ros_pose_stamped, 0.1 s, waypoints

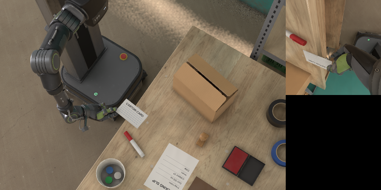R 383 -301 3, 61 79 -1, 0 -1 -100, 30, tips 16 28 114, 25 74 114, 7 73 114, -12 46 64, -26 44 58. Camera 901 -708 2008, -21 25 -94, 83 56 -4
pose: {position: {x: 0.3830, y: -0.3009, z: 0.0026}, orientation: {x: -0.672, y: 0.229, z: -0.230, w: 0.666}}
gripper: {position: 0.0298}
thumb: {thumb_x: 0.0163, thumb_y: 0.0275, thumb_z: 0.1135}
index: {index_x: 0.0251, index_y: 0.0740, index_z: 0.1139}
middle: {middle_x: 0.0068, middle_y: 0.0729, middle_z: 0.1144}
ring: {ring_x: -0.0120, ring_y: 0.0462, ring_z: 0.0637}
little: {little_x: -0.0262, little_y: 0.0438, little_z: 0.0579}

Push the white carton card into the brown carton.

pose: {position: {x: 0.3940, y: -0.2814, z: 0.0026}, orientation: {x: -0.669, y: 0.235, z: -0.226, w: 0.668}}
gripper: {position: 0.0239}
thumb: {thumb_x: 0.0163, thumb_y: 0.0300, thumb_z: 0.1134}
index: {index_x: 0.0251, index_y: 0.0700, index_z: 0.1139}
middle: {middle_x: 0.0068, middle_y: 0.0689, middle_z: 0.1145}
ring: {ring_x: -0.0121, ring_y: 0.0470, ring_z: 0.0637}
little: {little_x: -0.0261, little_y: 0.0445, little_z: 0.0580}
